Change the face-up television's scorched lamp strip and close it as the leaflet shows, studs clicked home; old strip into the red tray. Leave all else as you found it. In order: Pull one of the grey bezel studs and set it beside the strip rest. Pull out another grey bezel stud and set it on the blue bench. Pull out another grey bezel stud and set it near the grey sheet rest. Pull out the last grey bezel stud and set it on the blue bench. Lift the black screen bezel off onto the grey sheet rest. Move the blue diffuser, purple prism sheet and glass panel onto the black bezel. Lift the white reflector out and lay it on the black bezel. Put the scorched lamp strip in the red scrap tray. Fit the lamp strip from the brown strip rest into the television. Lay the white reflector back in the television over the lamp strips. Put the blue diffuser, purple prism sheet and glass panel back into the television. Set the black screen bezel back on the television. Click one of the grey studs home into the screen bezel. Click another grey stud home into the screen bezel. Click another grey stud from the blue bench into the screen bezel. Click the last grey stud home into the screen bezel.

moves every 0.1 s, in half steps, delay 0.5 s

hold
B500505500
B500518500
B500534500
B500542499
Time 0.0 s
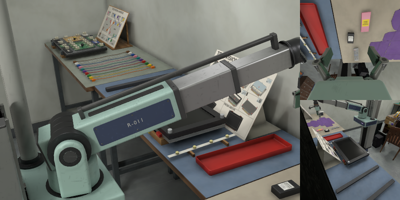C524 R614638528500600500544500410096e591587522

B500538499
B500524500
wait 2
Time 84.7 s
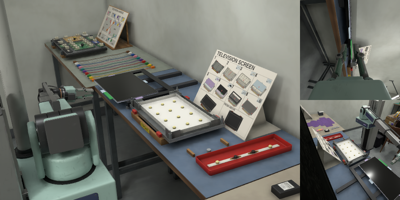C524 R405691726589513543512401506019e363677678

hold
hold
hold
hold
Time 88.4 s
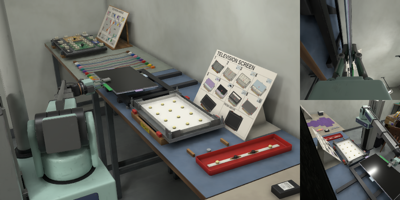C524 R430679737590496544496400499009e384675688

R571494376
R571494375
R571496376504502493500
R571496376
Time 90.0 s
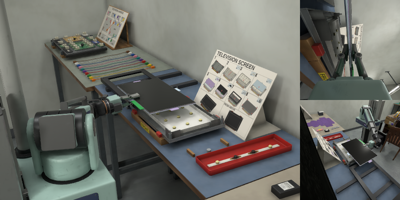C524 R471677667589495544495400498009e420671620

R516530470
R507522487
hold
hold
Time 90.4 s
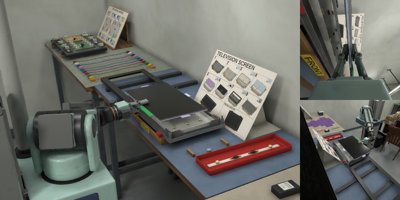C524 R482678647589495544495400498009e431670599

hold
hold
R501500501
R504504501
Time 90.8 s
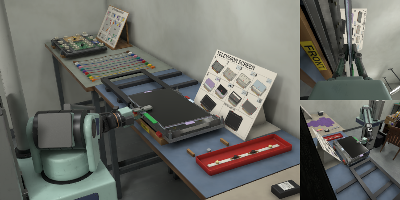C524 R484682644590495544495400498009e432674596

R504512501501502496500
R503518500499502501500
R500520500497502506500
R500516500496500510500
R500510500496500510500
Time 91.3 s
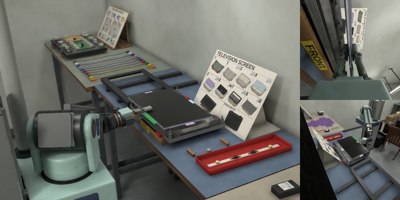C524 R485682644590495544495400498009e433674597

R500506500497500508500
hold
hold
R500500500500500500500
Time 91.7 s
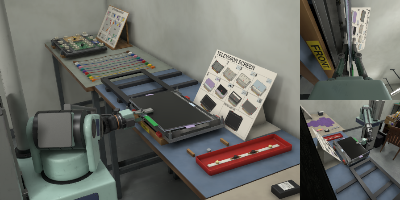C524 R485686644590500543500400500009e433675597

hold
hold
hold
R500498500500500500508
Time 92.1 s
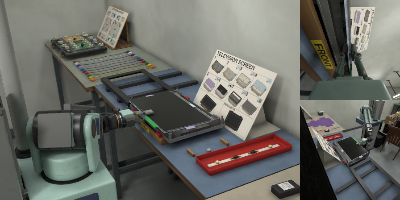C524 R485687644590504543503400502008e433673597

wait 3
R500502500
hold
R493500496
R483500492
R467500484
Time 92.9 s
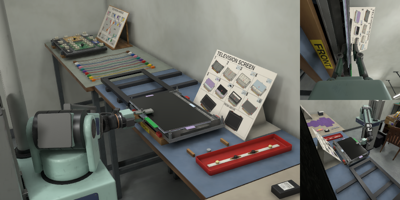C524 R485686644590504543503400502016e433673597

R456500479
R452500477
R458500480499500501500
R469496486499500504500
R480488492497500508500
R497484497496500510500
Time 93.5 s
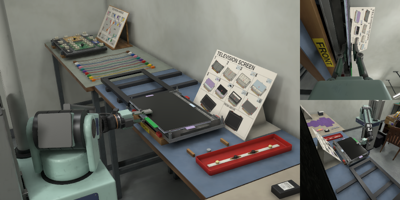C524 R482687643590504543503400502016e430673595

R514486506496500510500
R527492513497500508500
R535494516496500507500
R537496517497500506500
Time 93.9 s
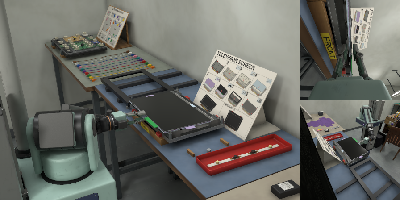C524 R476686640590505543505400502016e425672593

R535496516497500506500
R527500513
R518506507
R506510503
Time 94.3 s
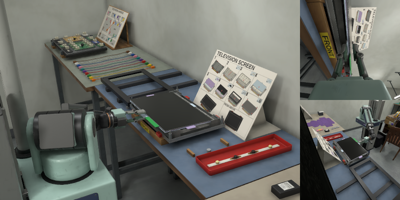C524 R478685640590511543510401505016e428668594

R500514500
R496514499
R490512496
R477508489
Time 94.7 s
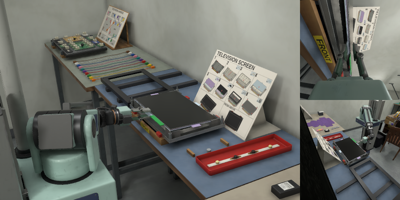C524 R483685643589514543513401506016e431667596

R459504479
R455500477
R465498482
hold
